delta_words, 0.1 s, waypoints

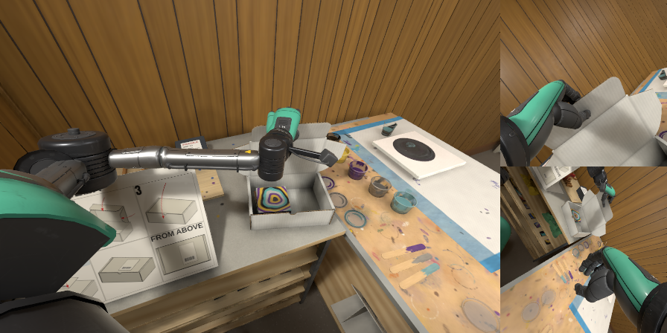R 455 310 82, 18 97 17, -65 -1 76, 25, tips 15 27 124, 21 67 125, 4 66 125, -13 67 122, -27 69 109. L 108 332 504, 22 73 65, -16 69 -71, 0, tips 17 -42 123, 19 -55 126, 3 -51 124, -13 -47 120, -28 -51 110. Base. Head 29 40. Camera 603, -1 67 74, 100 2 0

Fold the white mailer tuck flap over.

R down 1 tipaway 0 open 1t500500500i501501500m500500500r500500500l500500500 L left 1 down 9 near 8 tipaway 9 tipright 1 open 1t498473486i501521490m502507497r501502499l500500500 B500500500 E499500
